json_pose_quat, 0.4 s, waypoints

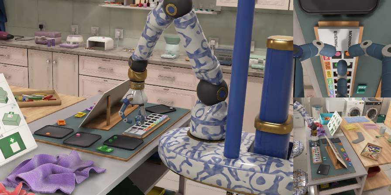R 369 -18 60, 2 -2 -100, 87 -50 3, 23, tips 0 -20 132, 17 10 132, -17 10 132. Base. Camera -312 1440 608, 39 -88 -26, -91 -41 4
{"arm": {"position": [0.369, -0.018, 0.060], "rotation": [0.015, 0.865, 0.501, 0.005], "gripper": 0.023, "thumb": [0.000, -0.020, 0.132], "index": [0.017, 0.010, 0.132], "middle": [-0.017, 0.010, 0.132]}, "base": [0.000, 0.000, 0.000]}

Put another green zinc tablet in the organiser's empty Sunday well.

{"arm": {"position": [0.422, 0.060, 0.060], "rotation": [-0.006, 0.866, 0.500, 0.003], "gripper": 0.024, "thumb": [0.000, -0.019, 0.132], "middle": [-0.016, 0.009, 0.132]}}
